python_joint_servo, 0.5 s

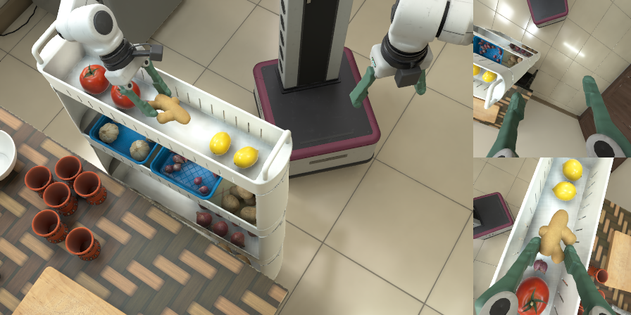R joints -13 76 71 -68 65 92, 357 -491 999, 35 35 -87, 79 -61 7, 40. L joints 88 -7 30 -164 111 -149, 523 -74 1142, 0 0 -100, 0 100 0, 100. Torso joints 854. Camera 986 -390 1985, -42 3 -90, 20 98 -5
right.servo_j([-0.224, 1.333, 1.239, -1.185, 1.141, 1.614])
right.gripper.move(0.040)
left.servo_j([1.544, -0.124, 0.522, -2.859, 1.931, -2.600])
left.gripper.move(0.100)
torso.move(0.854)

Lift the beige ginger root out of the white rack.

right.servo_j([0.049, 1.254, 1.320, -1.359, 1.307, 1.871])
right.gripper.move(0.030)
left.servo_j([1.540, -0.124, 0.530, -2.860, 1.935, -2.599])
